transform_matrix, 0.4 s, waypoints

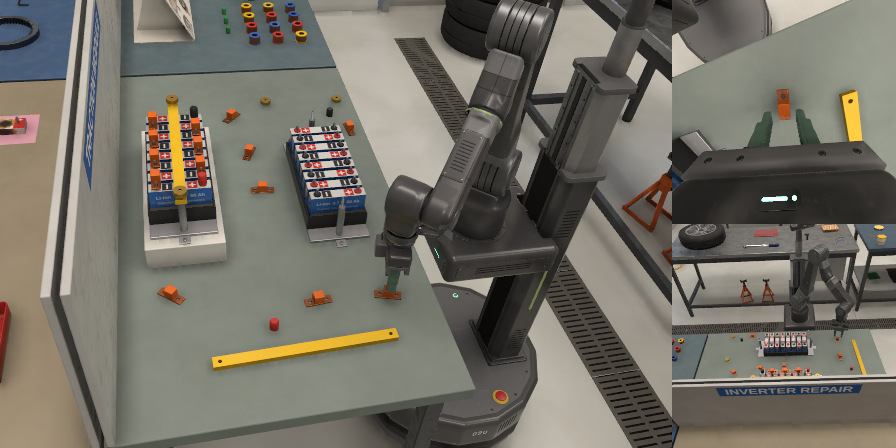R 372 255 46, 0 0 -100, 24 97 0, 34. Base. Camera 765 1121 1067, -21 -70 -68, -97 21 8
matrix: -0.970 0.241 0.002 0.372 0.241 0.970 0.000 0.255 -0.002 0.000 -1.000 0.046; gripper: 0.034
base: 0.000 0.000 0.000

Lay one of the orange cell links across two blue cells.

matrix: -0.968 0.250 0.002 0.372 0.250 0.968 -0.001 0.256 -0.002 -0.001 -1.000 0.009
